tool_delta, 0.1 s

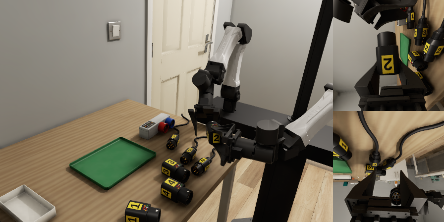R 168 498 899, -9 71 -70, 96 -12 -25, 63. L 173 425 764, -87 9 49, 7 100 -6, 49. Camera 1385, 2 41 91, 100 -4 0

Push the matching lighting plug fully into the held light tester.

R497504512511500512500 L471481459500498500490
